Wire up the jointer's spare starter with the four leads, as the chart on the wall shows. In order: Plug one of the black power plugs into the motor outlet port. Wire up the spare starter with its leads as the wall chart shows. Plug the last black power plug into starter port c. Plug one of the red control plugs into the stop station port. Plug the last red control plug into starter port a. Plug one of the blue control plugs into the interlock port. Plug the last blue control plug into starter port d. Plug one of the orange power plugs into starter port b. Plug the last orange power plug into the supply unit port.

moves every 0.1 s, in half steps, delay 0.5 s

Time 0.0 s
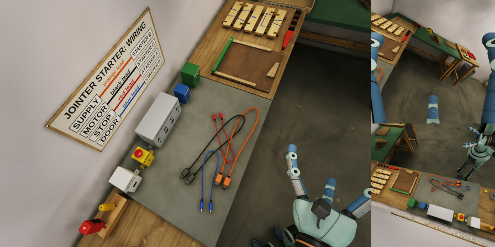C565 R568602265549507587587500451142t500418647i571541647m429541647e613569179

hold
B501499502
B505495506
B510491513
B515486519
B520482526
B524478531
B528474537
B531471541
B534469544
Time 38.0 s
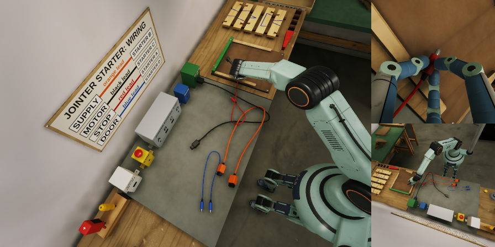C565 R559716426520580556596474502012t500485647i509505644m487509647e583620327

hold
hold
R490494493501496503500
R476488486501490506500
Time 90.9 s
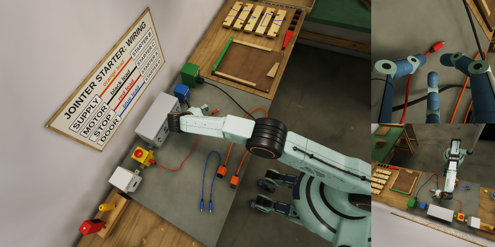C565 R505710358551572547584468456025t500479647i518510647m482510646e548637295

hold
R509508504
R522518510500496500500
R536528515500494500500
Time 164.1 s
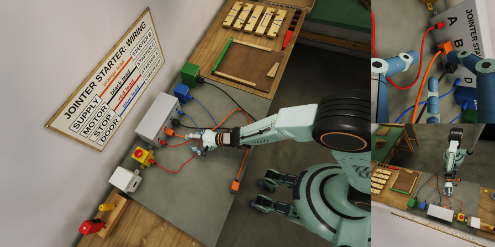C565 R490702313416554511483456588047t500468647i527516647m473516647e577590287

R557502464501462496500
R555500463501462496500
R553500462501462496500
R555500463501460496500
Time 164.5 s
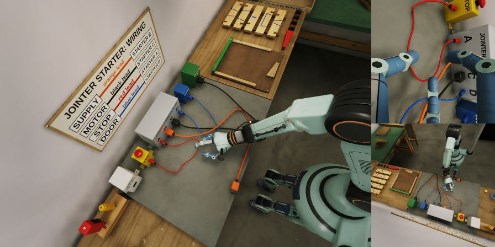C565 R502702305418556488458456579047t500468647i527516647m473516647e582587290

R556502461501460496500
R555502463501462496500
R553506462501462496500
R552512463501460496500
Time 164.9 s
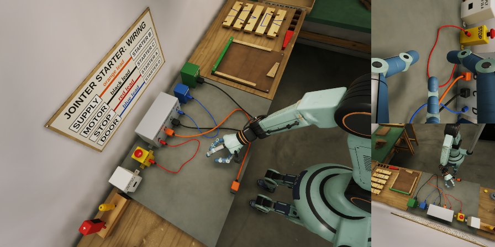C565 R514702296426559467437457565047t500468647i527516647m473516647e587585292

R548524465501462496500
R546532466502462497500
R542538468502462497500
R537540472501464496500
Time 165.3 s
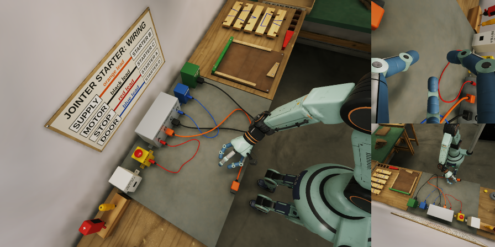C565 R527702287440561449420458544047t500468647i527516647m473516647e589584293

R526534479501472496500
R516520487501484498500
R509508494501492498500
R504502498
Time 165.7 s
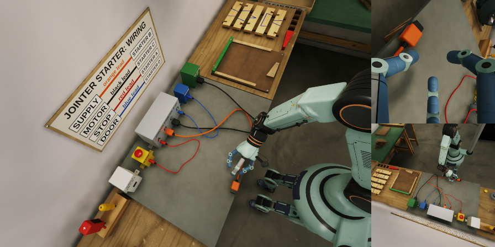C565 R537709279458563435411460519047t500468647i527516647m473516647e586588296

hold
hold
R495506494
R490512483
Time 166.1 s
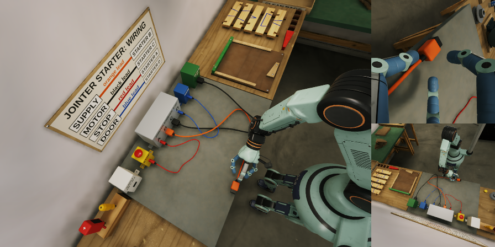C565 R542714276469564430408461506047t500468647i527516647m473516647e582591298

R482520473
R478526468
R480526469
R487522476
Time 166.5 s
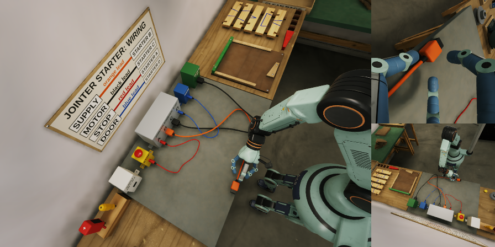C565 R542714276469564430408462506047t500468647i527516647m473516647e582592298

R493520483
R495518487t500507500i494496500m505497500
R497512493t500513500i489493500m511494500
R498508499t500513500m511494500
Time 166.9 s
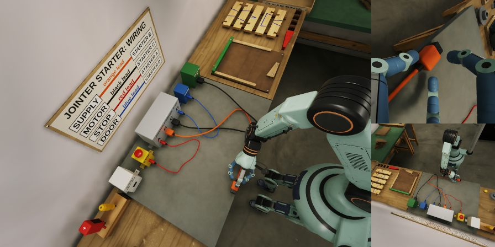C565 R538719269469564430408462506047t500468647i527516647m473516647e576595296

Rt500503498i497498498m504498498
Rt500506496i493496495m509491494
Rt500512493i487492491m516486489
Rt500515493i485492491m518485489
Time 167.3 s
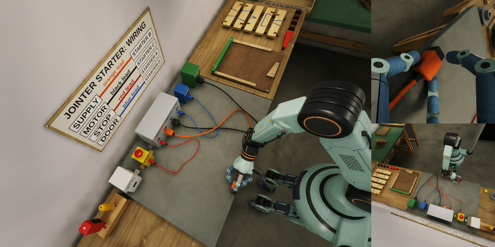C565 R537723266469564430408462506037t500474647i522513647m477514647e573598296

Rt500517493i489493494m518484490
R502498501i492495496
R502494501t500514494i495497498m516484491
R500486500t500512495i498498500m514484492
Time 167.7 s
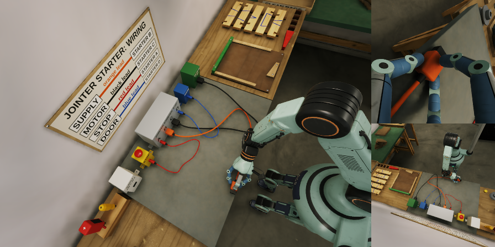C565 R536723266469564430408462506025t500477646i512507642m481515646e573598297

R500478500t500511496i500500501m512485493
R500470500m512484493
R500468500m512484492
R501472498t500513495i498499500m513484492
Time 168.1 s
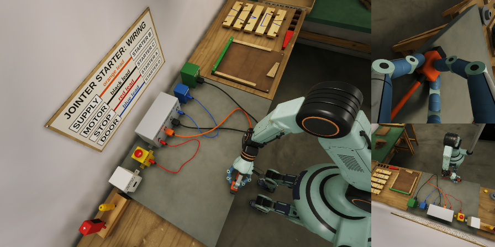C565 R537723266469564430408462506022t500477646i509505641m480515646e573598296

R501482498t500515493i496498498m515483490
Rt500516493i494497497m517482489
Rt500517492i494497496m517481488
Rm517480488
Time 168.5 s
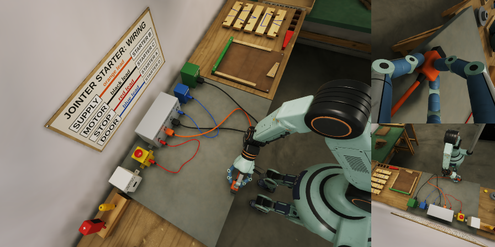C565 R537717266469564430408462506023t500477647i509505642m480514647e577593294

hold
R497500501t500521490i491495494m522478484
R488494499497504501500t500531482i480488485m534472471
R475486497497512501500t500535478i476486480m538470465
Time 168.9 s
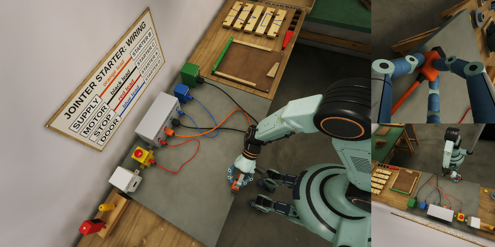C565 R537715266469564430408462506022t500477647i508505642m479513647e578591293

R452476496496522502500t500535477i478487481m538470464
R432468492495530504500i480488483
R421464491495534504500i481489484m538470463
R416466491494534505500
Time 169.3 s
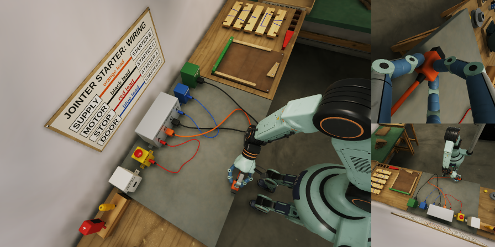C565 R536714266468564430408462507020t500477646i506504640m479513646e578592293

R416472491495536507500t500536476i482490485
R419478490497536505500
R422486490498534503500i482490486m538469462
R422492490499532504500
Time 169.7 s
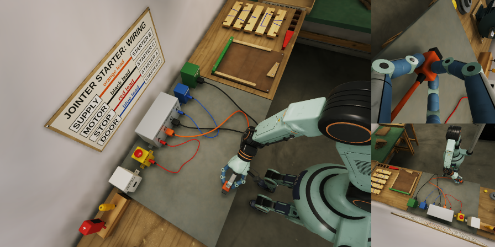C565 R522708265454561436412461526019t500477646i505503639m479512646e579589288

R422494490499532504500i483490487
R422496490501534503500
R420496489499534502500t499535477i484491488m538469461
R420496489499534504500
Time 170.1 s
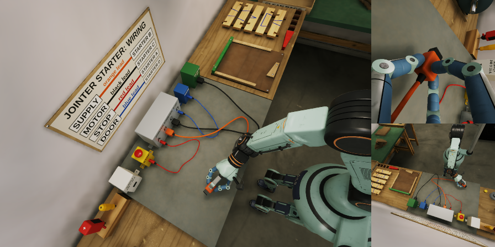C565 R504703263437558448423459549019t500477646i504503639m479512646e577588281

R418498489499534504500
R419496490499532504500t499536476i485492489
R420496489498534503500
R425496489499532502500t499536476i486492491m538468462
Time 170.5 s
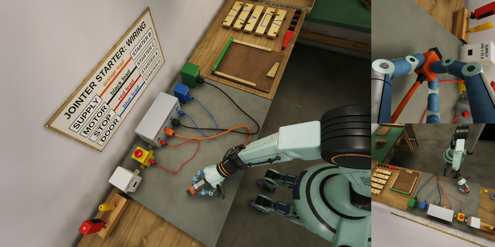C565 R486702261425556464437458566019t500477646i505503639m479512646e572589275

R442498489501524503500
R461498493501516503500
R482500497
R493498500500504500500t499536476i487493491m537468462
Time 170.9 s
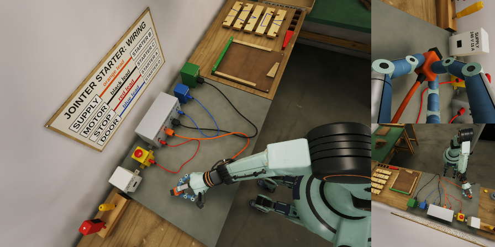C565 R469702259417554483456458579019t500477646i505503639m479512646e566593268

hold
R500500500
Rt499536476i488493493m537467462
R497500501
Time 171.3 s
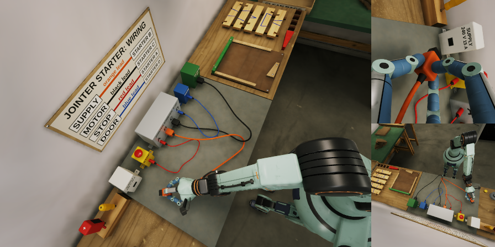C565 R460701258415553493467458584019t500478646i505503639m479513646e563596263

R488500499500506500500
R476502500502512501500t499535476i489494493
R453502497501520503500
R436500497501528503500t499535476m536467461
R427500496502532504500t499535477i490494494
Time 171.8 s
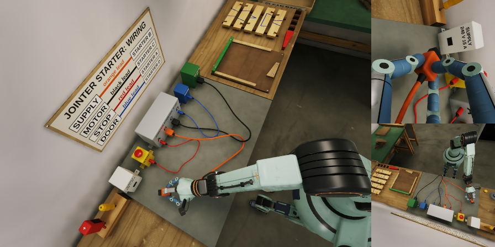C565 R459701258415553494467458584019t500478646i505503639m479513646e563596263

R423502495502534504500t499534477m536466461
R425510496501536506500t499534477
R430520500501536506500t499534477
R446540501502534504500t499535477i491494495
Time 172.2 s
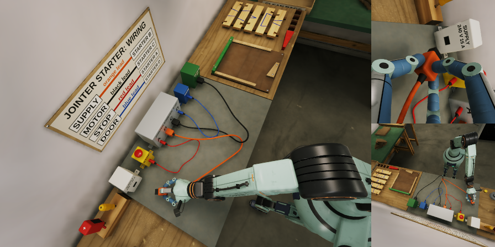C565 R452701258414552503477457587019t500478646i505504640m479513646e559601259

R466554503502532504500t499535477
R481550504501526503500t498535477
R491532503501516503500t498535477
R496516502t498533479i493496496m535467464
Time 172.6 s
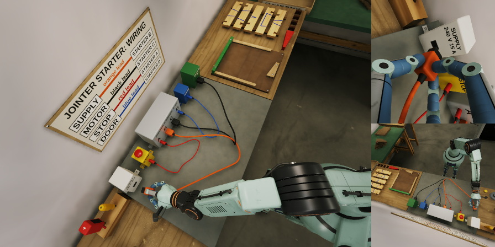C565 R436703258417549525501456590019t500478646i505504640m479512646e550614251

R499504502t498528484i500499501m529470472
R500500500500502500500t498527485m529471473
Rt498533479i495496497m534469466
Rt498536475i489494493m539467458
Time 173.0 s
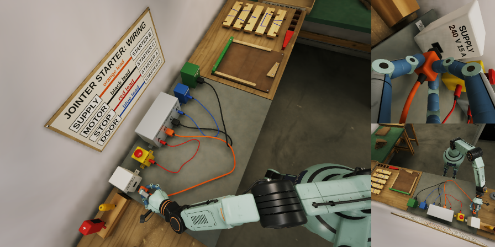C565 R429713259423547542520455587019t500478646i505504640m479513646e544628246

Rt498537473i487493491m539466456
Rt498534478m536466461
Rt498533478
R499500502t498532480i490494493m534466464
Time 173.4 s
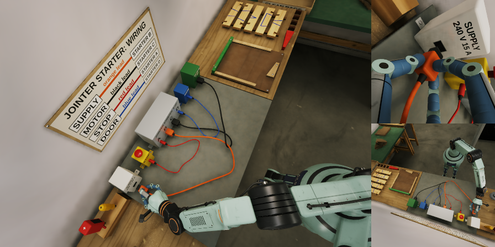C565 R429714259423547544522455587020t500478646i507504642m480513646e544629246

R493502507499502502500t498527485i497498498m529468472
R484506513499504502500t498529483i493496496m531467468
R481504514499504502500t498526485i498499499m528469473
R483502510t498529483i496498498m531468470
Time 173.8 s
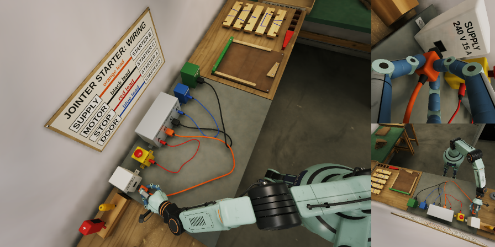C565 R429714259423547544522455587020t500479645i507505642m480514646e544629246

R485500507t498531481i494497496m533467466
R485500507t498534478i490494494m536466462
R484502509t498535477i486492491m537465459
R483502510t498533479m536466461
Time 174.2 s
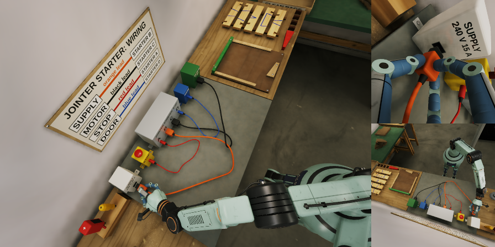C565 R426715261424546545524456587020t500479645i507505642m480514646e542632246

R479504512t498533479i487493492
R479504512t498533479m536465461
R482504512i475485475m540474466
hold
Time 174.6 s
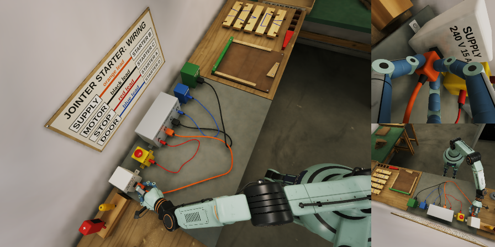C565 R424715263424546545524456587020t500479645i507505641m480514646e542635247

hold
hold
hold
hold
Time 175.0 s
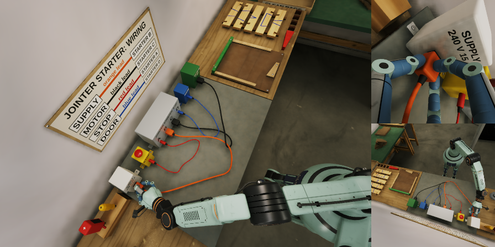C565 R422715263424547545524456587020t500479645i506505641m480514646e541637247

R494502505t500519491i485491489m525483485
R499500502t500502499i498499499m503498499
R499502502t500498500i502501500m498500500
R499500502i502501500m499500500
R504498498498498499500
R513496495498496496500
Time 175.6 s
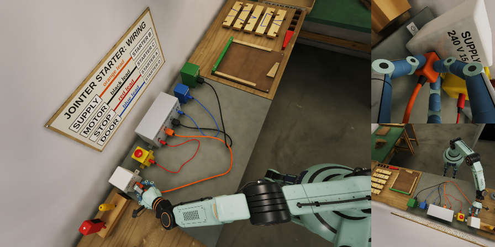C565 R422715263424547545524456587019t500479645i506505640m481515646e541637247

R527494489497492493500
R534492487497492493500t500496502i507503507m499496500
R527490489499494494500
R516490491i504502505
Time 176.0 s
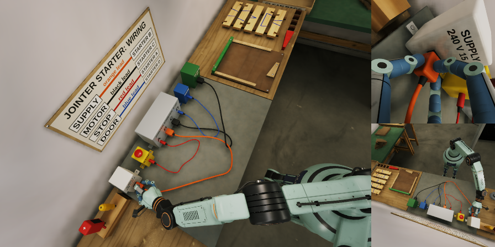C565 R422715264424547545524456587024t500477645i507505640m478517647e541635248

Rt500507498i495497497m509494496
Rt500522491i477487484m526484486
Rt500510500i500500501m508495500
R502500501t500503499i496497499m503498499
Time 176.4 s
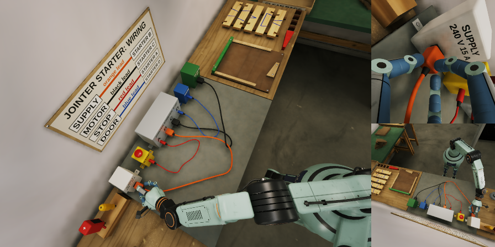C565 R428713261423550540518457588028t500475646i512507644m478515647e544627248

Rt500509495i485492491m513493492
R500500500t500500502i502502503m499501503
Rt500497504m496503505
Rt500497504m498503505
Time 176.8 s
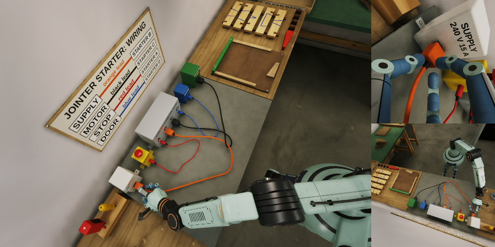C565 R429712260424551540517457589002t500487642i503501640m491505641e544626248

Rt500502501i503502502m502499501
Rt500504500m503498500
Rt500511495i487492492m514492492
Rt500522486i473484478m527485478
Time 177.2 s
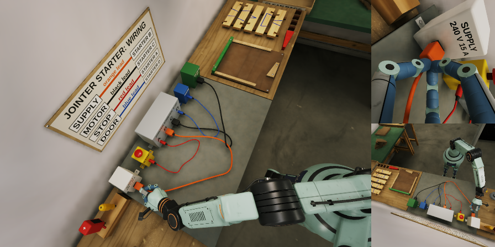C565 R429712260424551540517457589003t500488644i504502643m490505644e544626248

Rt500504498i494496497m506497497
Rt500499501i499500500m501501500
R496504502i500501500m500501500
R492508504i499500499
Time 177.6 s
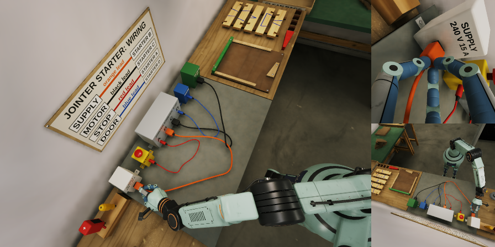C565 R429712260424551540517457589005t500489646i508505646m491505646e544626248

R489508505t500499500i501500500m500501500
R489504505t500506497i492495495m508496495
R484500509t500512493i483491488m516490489
R478498514t500518489i476487481m523486482
R474500516t500519489i475486480m524486481
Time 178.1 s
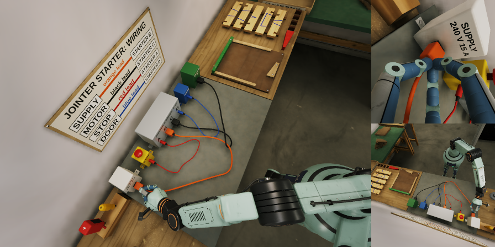C565 R429713261424551540517457589001t500490646i507503645m493504645e544627248

R472502519t500521487i473485476m526485478
R474504521t500522486i471485475m527485477
hold
Ri471485474m527485476
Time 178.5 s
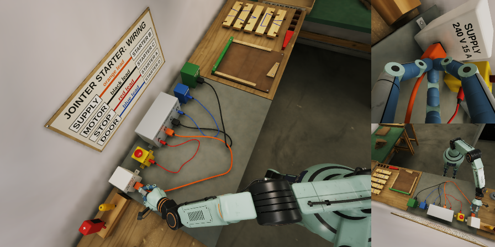C565 R427713261424551539516457589000t500492644i506502644m495503643e544629248

Rt500522486
hold
R485502514t500522485
R492500509i471484473m527484475
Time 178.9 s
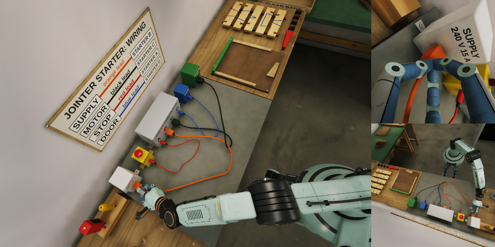C565 R426713261424552539516457589000t500493643i505502644m496502643e543630249

R498500503
R503500499t500522486i471485474m527485476
R503500499t500514491i479490483m519490485
Rt500499499i497500496m501500497
R501500498t500488503i511508502m488507503
R502500497t500487503i512508503m487508504
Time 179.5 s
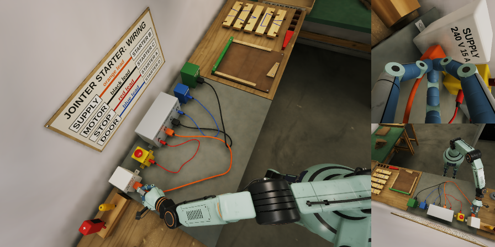C565 R426713261424552539516457589000t500493643i505502644m496502643e543629248

R509492494m489507504
R518484491t500493501i507505502m493504502
R530474484t500493500i508505500m493504500
R541470480t500494500
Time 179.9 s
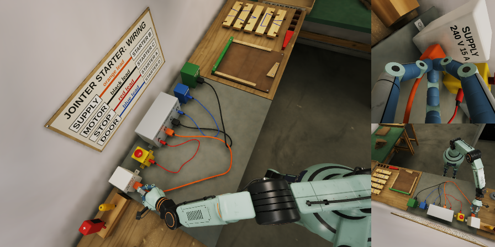C565 R427713261424551540517457589000t500491644i507503644m494503643e543628248

R537474482i504502500
R527480485
R513490492
R504498498
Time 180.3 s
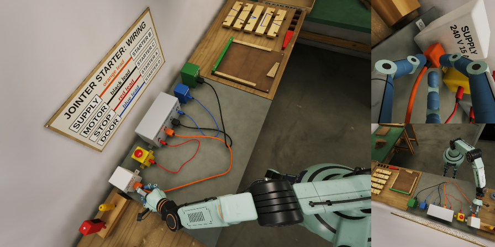C565 R430711259424551539517457589027t500478647i518511647m482511647e546623247

hold
hold
R507490497497500498500t500488500i510506500m489506500
R516476491496500495500t500479500i518511500m481511500
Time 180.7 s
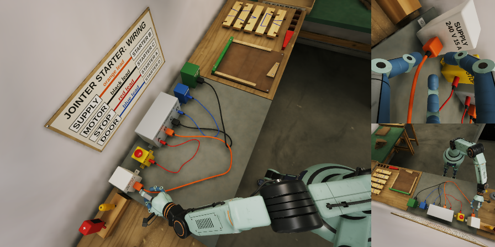C565 R437706255423551539517457589037t500473647i523513647m477513646e549616246

R527454485495500489500
R539440479491500484500m490506500
R548430473491500482500
R554428472491500482500
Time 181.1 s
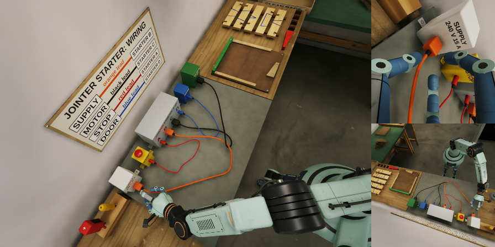C565 R437705255424552539517457589042t500470647i525514647m475514647e550616246

R554430472489500480500i501500500
R555434470489500480500
R555434470489500480500
R553442473491502482500
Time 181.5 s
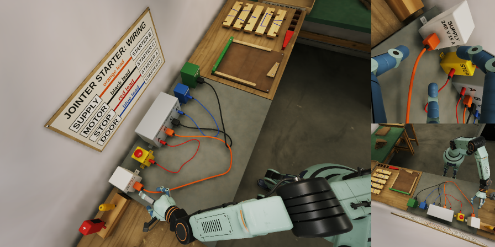C565 R445693251429561536513460591079t500452647i541524647m459524647e557603246

R539456479493502485500
R522474486496500492500
R509488494498500496500
hold
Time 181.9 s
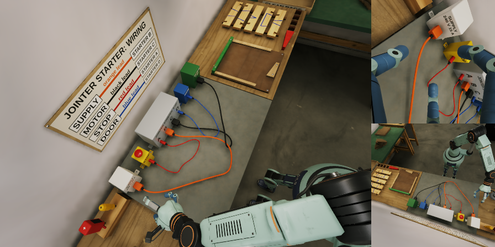C565 R457679245438572531507466594079t500452647i541524647m459524647e569591247

hold
hold
hold
hold
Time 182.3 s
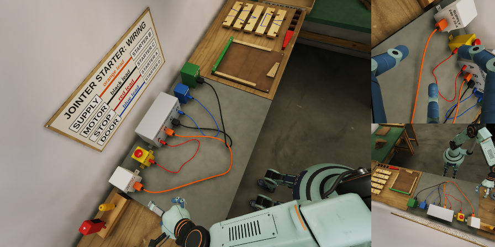C565 R463672241443577529506469595079t500452647i541524647m459524647e574586248

hold
hold
hold
hold
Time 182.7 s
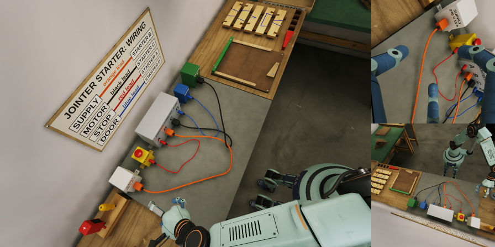C565 R463672241444577529506469595079t500452647i541524647m459524647e574586248

hold
hold
hold
hold
